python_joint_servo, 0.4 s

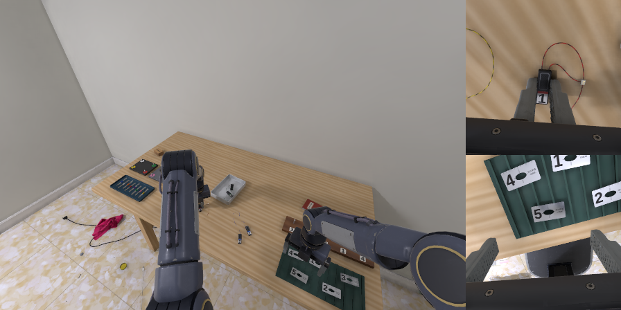R joints -36 57 -3 89 -19 48 49, 441 68 921, 0 0 -100, 0 -100 0, 110. L joints 37 53 -16 68 -3 45 14, 438 581 814, 0 1 -100, 85 -53 0, 15. Torso joints 571. Camera 42 57 1601, 63 50 -59, 62 -79 0
right.servo_j([-0.632, 0.988, -0.045, 1.550, -0.338, 0.837, 0.861])
right.gripper.move(0.110)
left.servo_j([0.647, 0.926, -0.275, 1.186, -0.044, 0.791, 0.252])
left.gripper.move(0.015)
torso.move(0.571)

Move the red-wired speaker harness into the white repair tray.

right.servo_j([-0.632, 0.987, -0.045, 1.552, -0.338, 0.836, 0.861])
left.servo_j([0.613, 0.799, -0.286, 1.306, -0.063, 0.802, 0.239])
left.gripper.move(0.010)
